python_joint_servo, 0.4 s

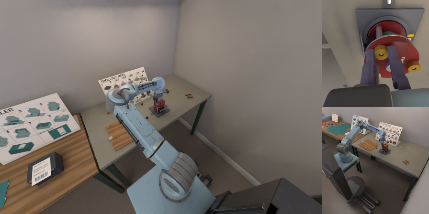R joints -15 69 -79 99 43 91 150, 530 -244 914, 0 0 -100, 98 22 0, 18. Torso joints 520. Base. Camera 5 135 1511, 57 -44 -70, -61 -79 0
arm.servo_j([-0.260, 1.203, -1.375, 1.731, 0.758, 1.594, 2.625])
arm.gripper.move(0.018)
torso.move(0.520)
base.move(0.000, 0.000, 0.000)

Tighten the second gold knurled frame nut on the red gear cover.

arm.servo_j([-0.259, 1.204, -1.377, 1.732, 0.758, 1.596, 2.630])
arm.gripper.move(0.033)
